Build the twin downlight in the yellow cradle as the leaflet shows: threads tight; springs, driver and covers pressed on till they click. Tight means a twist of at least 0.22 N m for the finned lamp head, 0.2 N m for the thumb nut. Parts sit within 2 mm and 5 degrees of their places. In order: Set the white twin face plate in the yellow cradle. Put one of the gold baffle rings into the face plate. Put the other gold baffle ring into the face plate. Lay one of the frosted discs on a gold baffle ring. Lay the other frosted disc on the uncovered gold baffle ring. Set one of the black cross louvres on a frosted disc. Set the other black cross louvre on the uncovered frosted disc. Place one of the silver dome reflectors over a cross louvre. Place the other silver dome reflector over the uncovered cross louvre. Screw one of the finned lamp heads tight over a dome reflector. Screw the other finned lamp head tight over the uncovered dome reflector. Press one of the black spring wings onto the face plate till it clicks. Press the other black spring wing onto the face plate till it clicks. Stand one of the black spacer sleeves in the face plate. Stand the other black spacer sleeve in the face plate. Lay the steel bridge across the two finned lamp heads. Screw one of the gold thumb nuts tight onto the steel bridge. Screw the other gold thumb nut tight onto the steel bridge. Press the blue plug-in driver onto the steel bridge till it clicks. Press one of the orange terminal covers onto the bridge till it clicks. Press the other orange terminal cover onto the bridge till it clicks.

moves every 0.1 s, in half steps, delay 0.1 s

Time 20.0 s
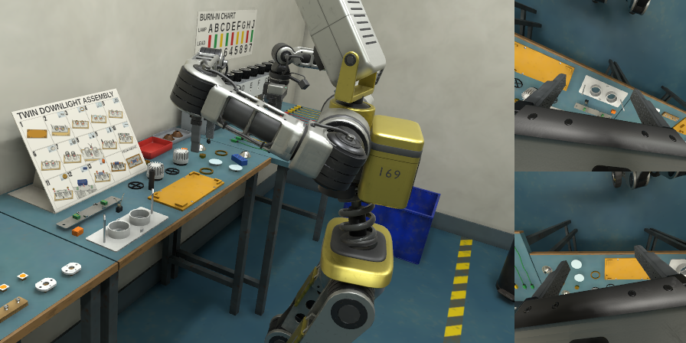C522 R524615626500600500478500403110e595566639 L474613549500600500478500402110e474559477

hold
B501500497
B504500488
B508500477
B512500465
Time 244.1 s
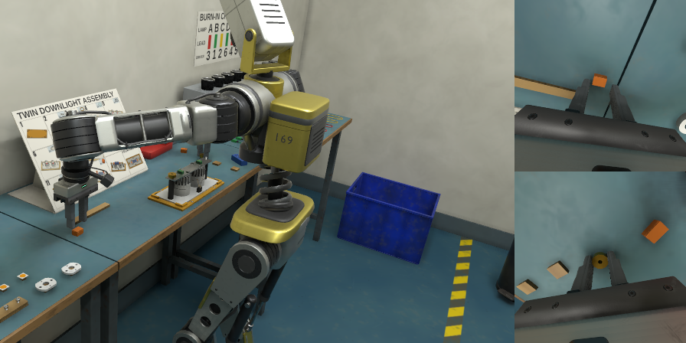C522 R466678692500600500427500568025e531596681 L398672530500600500462500407035e420587468

R504426466500478500500
R507424441500456500500
R510440416500436500500
R514456398499424498500
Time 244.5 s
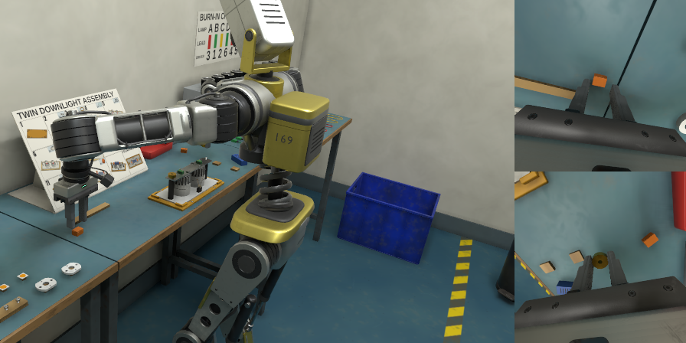C522 R467663683499600500413499550025e536591682 L398672530500600500462500407035e420587468

R514464389499420498500
R514466389499418498500
R514466389497418499500
R512468390498420501500
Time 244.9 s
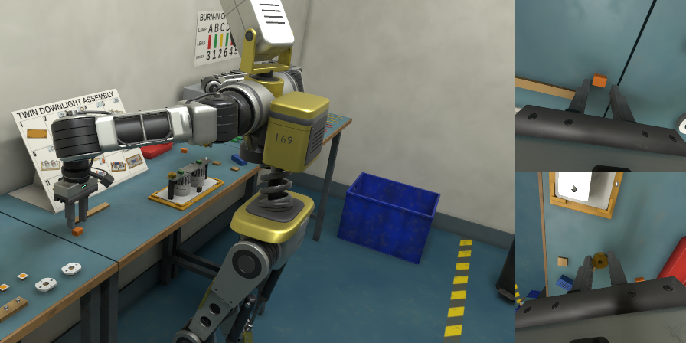C522 R470655659500600500400500491025e538589682 L398672530500600500462500407035e420587468

R512470399500426500500
R510478416499438498500
R507498446499460498500e468504500
R502516473500482500500e483502500
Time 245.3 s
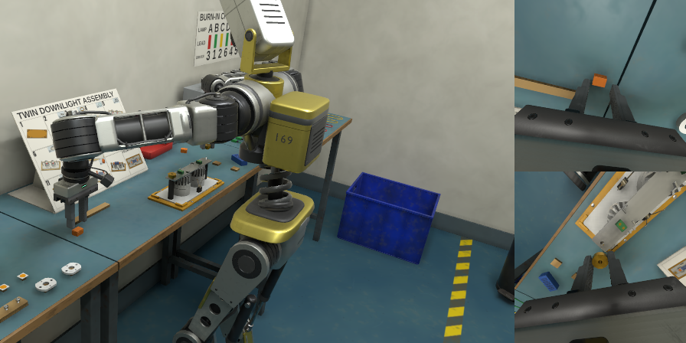C522 R472649639500600500417500444025e531590682 L398672530500600500462500407035e420587468

R501514491498494501500
hold
R500500500
hold
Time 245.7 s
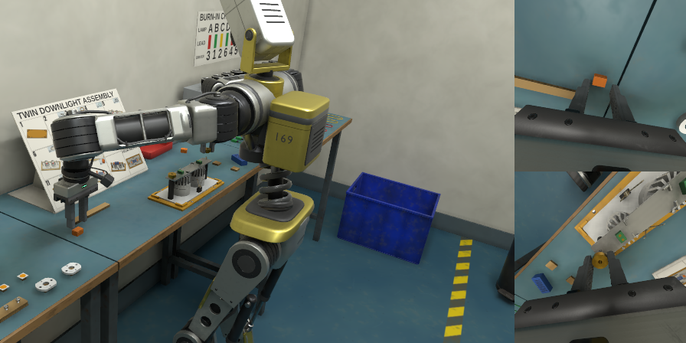C522 R472651637500600499420499440025e529591682 L398672530500600500462500407035e420587468

R500502500
R498510501
R498516501502500499500
R500514500
R500510500
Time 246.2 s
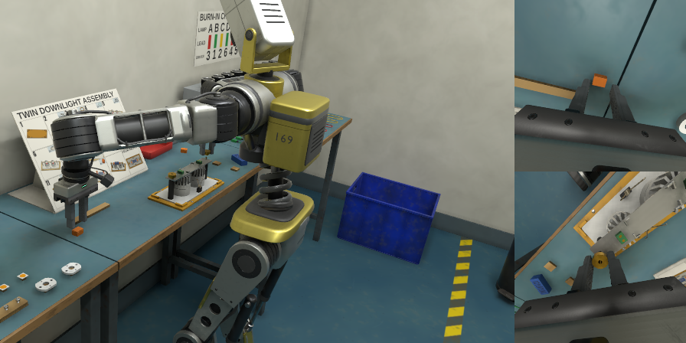C522 R472654637500600500420500440025e528591682 L398672530500600500462500407035e420587468

R500510500
R500512500
R500512500
R500512500
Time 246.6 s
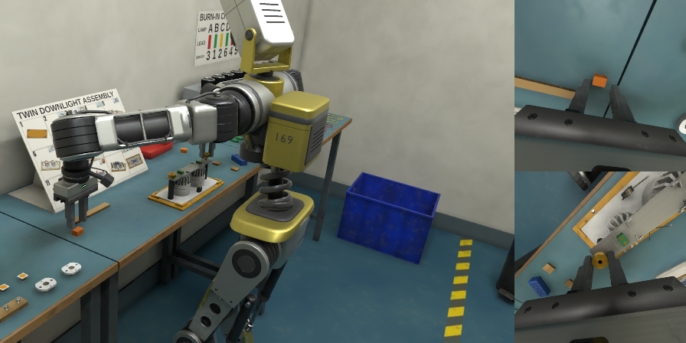C522 R472656637500600500420500440025e528592682 L398672530500600500462500407035e420587468

hold
hold
R500504500500524500500
R500504500500552500500
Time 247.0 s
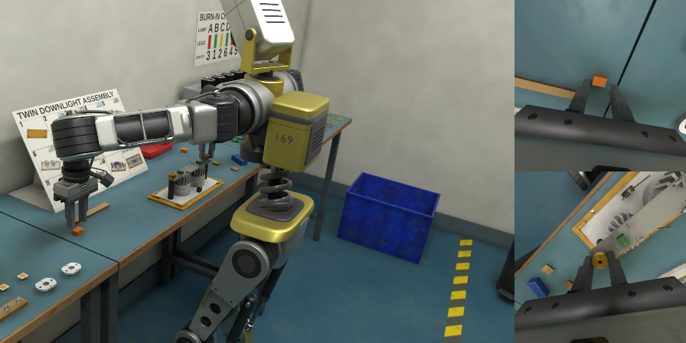C522 R472657637500600500419500442025e528593682 L398672530500600500462500407035e420587468

R500504500500582500500
R500504500500606500500
R500504500500616500500
R500504500500618500500
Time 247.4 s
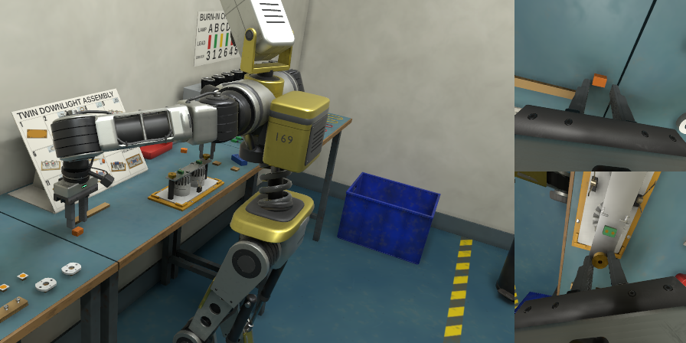C522 R472657637500600500400500504025e528594681 L398672530500600500462500407035e420587468

R500504500501618502500e500500500
R498504501501618502500
R498504501498618501500
R498504501498618501500
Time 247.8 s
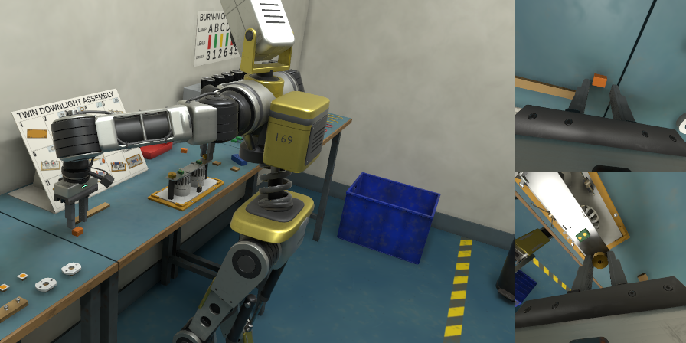C522 R472657637500600500439500579025e529595681 L398672530500600500462500407035e420587468

R498504501500618500500
R498504501500618500500
R498504501500618500500
R498504501500618500500
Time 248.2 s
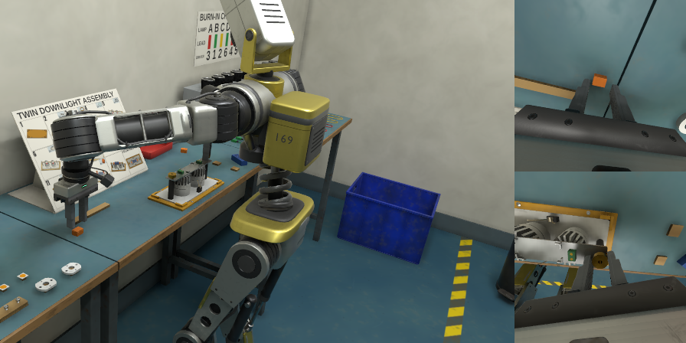C522 R472657637500600500522500598025e529597681 L398672530500600500462500407035e420587468

R498504501501618502500e500502500
R498504501500618500500
R499504503500618500500
R499504503500620500500
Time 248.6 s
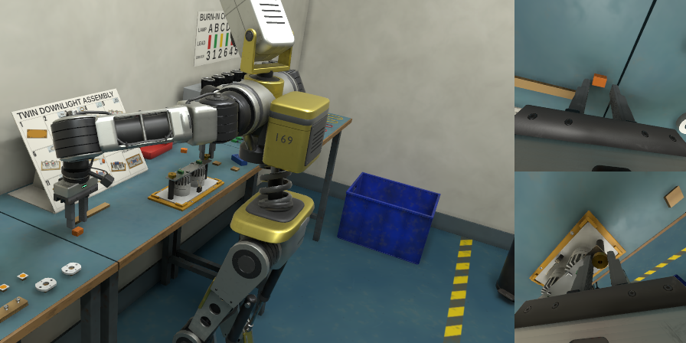C522 R472657637500600500583500555025e529598681 L398672530500600500462500407035e420587468

R499504503500620500500
R499504503501614502500
R499504503501594502500
R499504503500568500500
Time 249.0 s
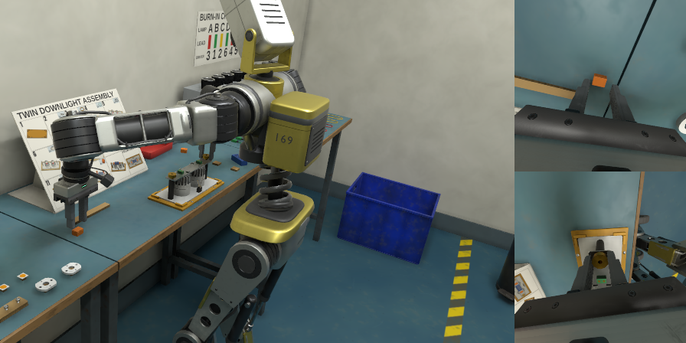C522 R472657637500600500593500464025e530600680 L398672530500600500462500407035e420587468

R499504503500538500500
hold
hold
R501504502500502500514
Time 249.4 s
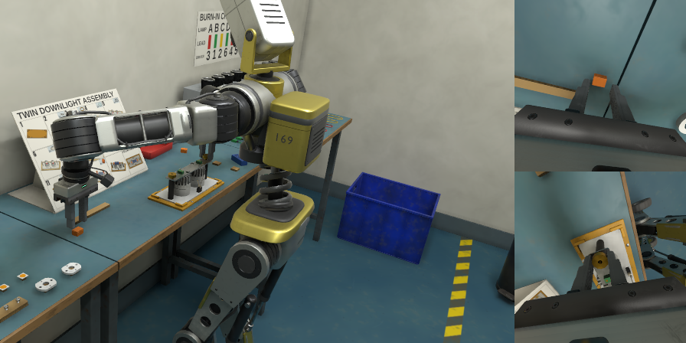C522 R472657637500600500583500444025e530601680 L398672530500600500462500407035e420587468

R501504502500502500509
R498502501500500500500
hold
R500498500500496500500
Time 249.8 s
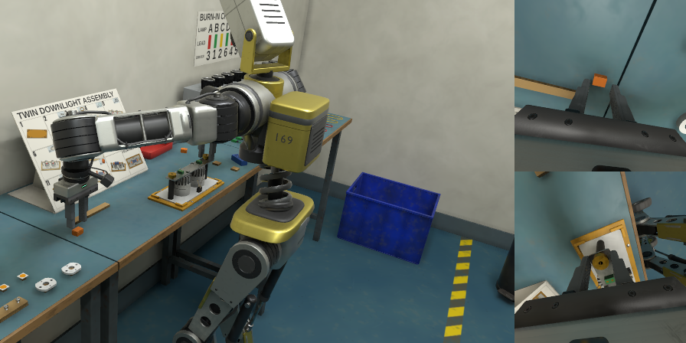C522 R472658637500600500582500443034e530601680 L398672530500600500462500407035e420587468

R500498500500476500500e499490503
R500498500500450500500
R500500500500418500500
R500500500500394500500
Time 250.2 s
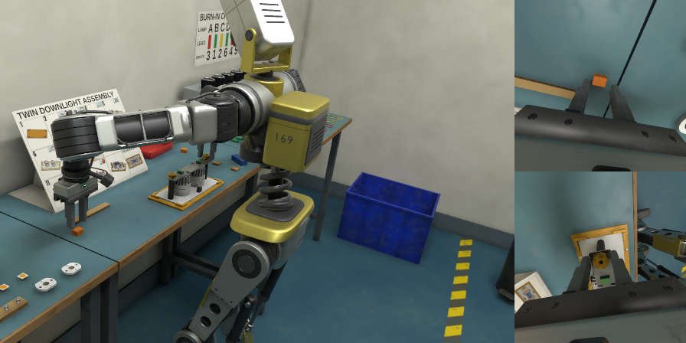C522 R472657637500600500592500460034e530599680 L398672530500600500462500407035e420587468

R500500500500386500500
R500500500500384500500
R500500500500382500500
R500500500500382500500e497488503
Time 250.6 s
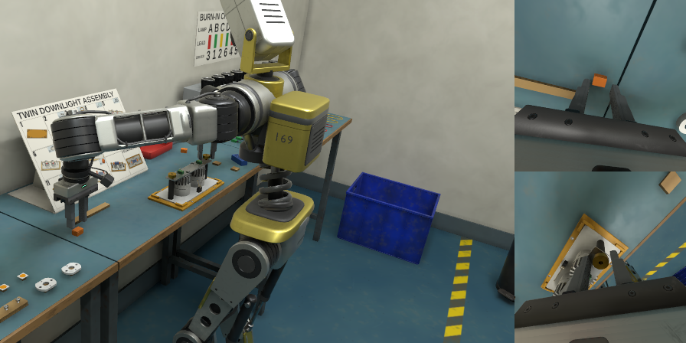C522 R472657637500600500586500550034e530599681 L398672530500600500462500407035e420587468

R500500500500382500500
R500500500500382500500
R502500499500382500500
R500500500500382500500
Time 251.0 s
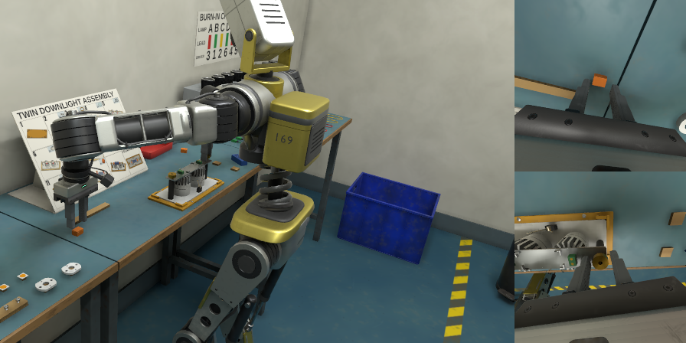C522 R472657637500600500526500597034e529597681 L398672530500600500462500407035e420587468

R500500500500382500500
R500500500500384500500
R500500500500384500500e499488503
R500500500500382500500
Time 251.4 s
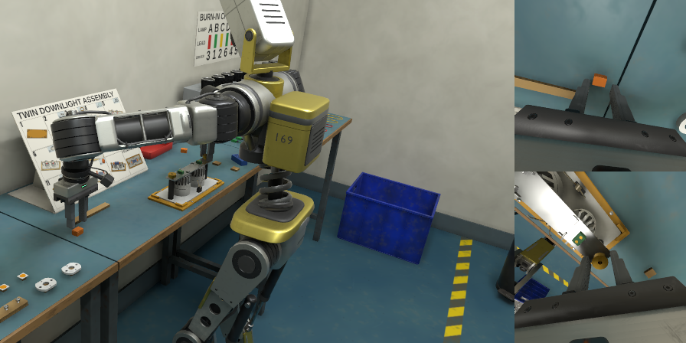C522 R472658637500600500434500575034e529596681 L398672530500600500462500407035e420587468

R500500500500382500500
R500500500500382500500
R500500500500382500500
R500500500500382500500
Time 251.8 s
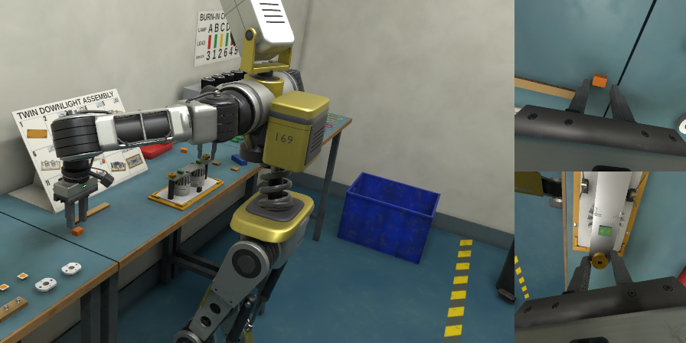C522 R472657637500600500400500495034e529594681 L398672530500600500462500407035e420587468

R500500500500384500500
R500500500500384500500e496490501
R500500500502382499500
R500500500502382499500
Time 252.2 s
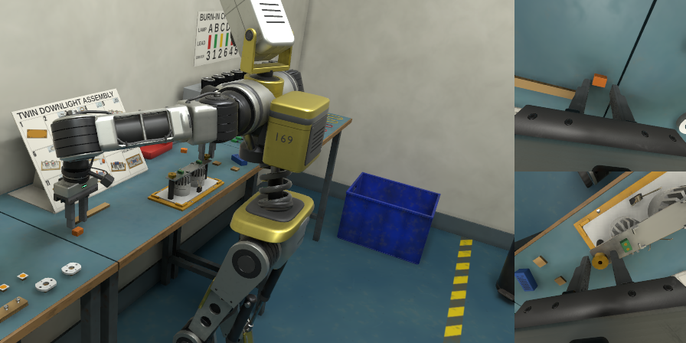C522 R472657637500600500440500420034e528593682 L398672530500600500462500407035e420587468

R500500500500382500500
R500500500500386500500
R500500500500408500500
R500500500500434500466
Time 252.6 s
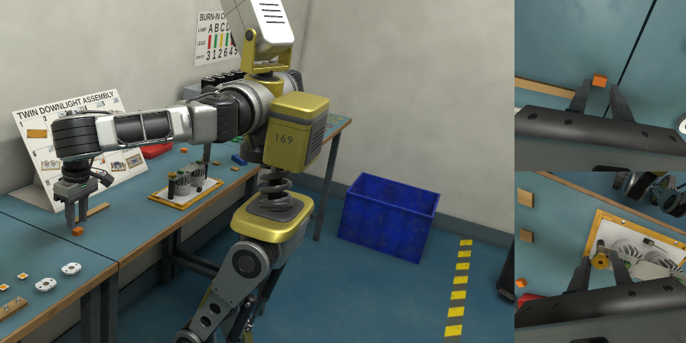C522 R472657637500600500521500402034e528592682 L398672530500600500462500407035e420587468

R500500500500464500500
hold
hold
R500500500500504500500
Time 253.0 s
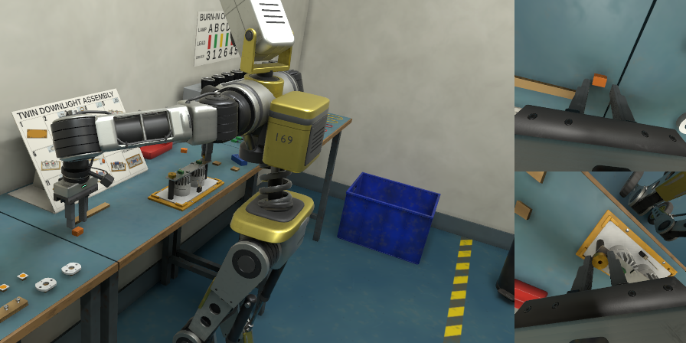C522 R472657637500600500543500410025e528592682 L398672530500600500462500407035e420587468

R500500500500524500500
R501500502500550500500e497496499
R500500500500582500500
R500500500500606500500
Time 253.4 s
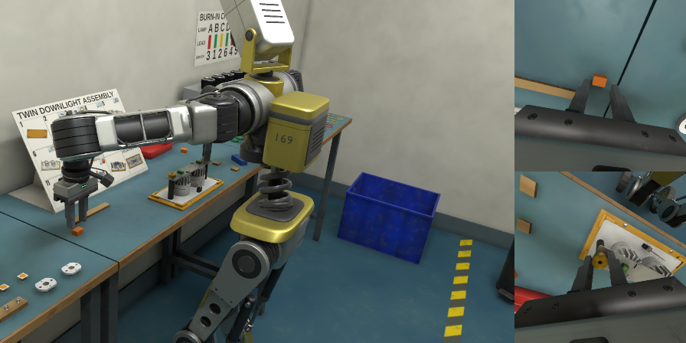C522 R472657637500600500517500402025e528592682 L398672530500600500462500407035e420587468

R500500500500616500500
R500500500500618500500
R500500500500618500500
R500500500500618500500e500502500
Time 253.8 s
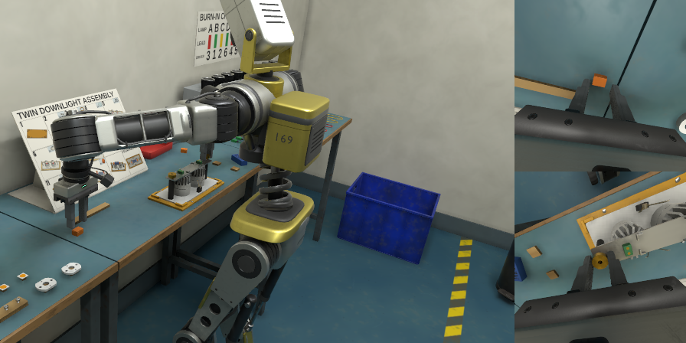C522 R472658637500600500436500423025e528593682 L398672530500600500462500407035e420587468

R500500500498618501500
R500500500498618501500
R500500500500618500500
R500500500500618500500
